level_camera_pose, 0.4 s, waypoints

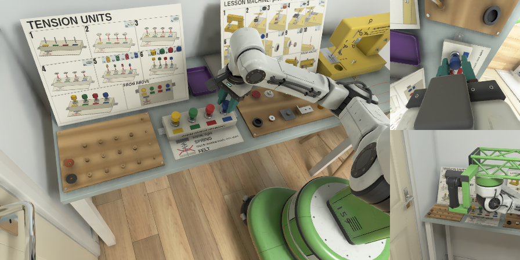R 176 639 523, 0 100 0, 68 0 -73, 32. Base. Camera 704, 10 83 54, 99 -12 0
R544660381500600500568500427032 B500500500

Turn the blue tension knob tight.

R544660381500600500588500452032
